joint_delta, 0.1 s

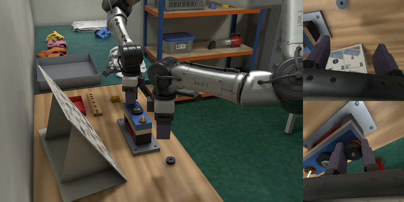R joints 50 31 -99 104 48 -72 -65, 360 -104 127, 0 0 -100, -54 -84 0, 29. L joints 31 40 -66 110 44 -87 35, 380 181 168, 0 0 -100, 44 90 0, 80. Torso joints 577. Base. Camera 746 820 633, -40 -79 -46, -89 45 2

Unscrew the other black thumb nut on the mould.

R549493437499522538251491
